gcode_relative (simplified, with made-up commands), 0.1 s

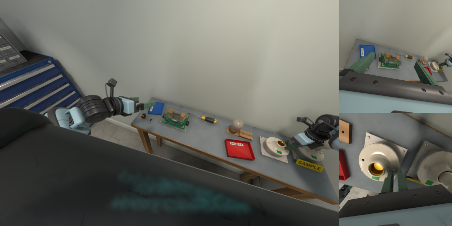R 511 -519 71, -1 0 -100, 47 -88 -1, 13. L 419 246 281, 80 -39 -44, -30 -91 27, 110. Base. Camera 83 23 640, 63 19 -75, 29 -96 0

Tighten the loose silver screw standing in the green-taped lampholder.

T1 G91 G1 X1.3 Y-0.5 Z-0.4 A-0.1 B0.3 C12.1 S12.7
